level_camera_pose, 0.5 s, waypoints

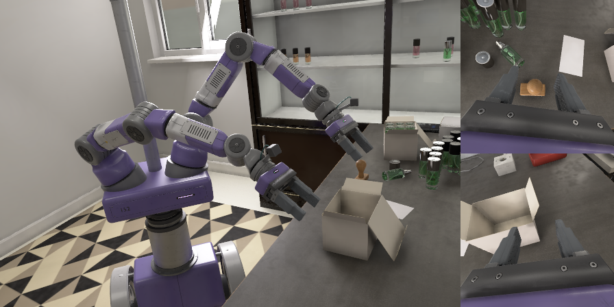R 124 467 785, 66 51 -55, -65 0 -76, 60. L 354 477 1093, 51 71 -49, -69 0 -72, 62. Camera 1331, -5 37 93, 99 12 0
R531617446566551445435500424060 L588619523551571451431500428062

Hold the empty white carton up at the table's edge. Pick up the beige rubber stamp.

R542617440583517447446500416060 L589631523551571452431500427062
